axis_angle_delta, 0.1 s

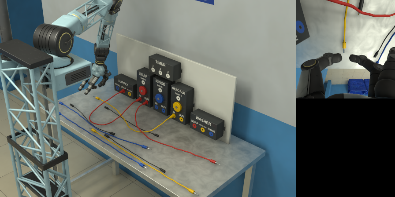R 624 444 95, -7 13 -99, -100 -6 7, 19, tips 0 -22 158, 30 125 157, 0 20 160, -30 124 157. Camera -898 -1564 1382, 62 62 -48, 71 -71 0

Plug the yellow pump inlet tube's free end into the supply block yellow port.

position: -0.1 0.3 -2.0; rotation: 0.29 0.13 0.95 0.6; gripper: 2.0; thumb: 0.0 0.0 0.0; index: 0.0 0.0 0.0; middle: 0.0 0.0 0.0; ring: 0.0 0.0 0.0
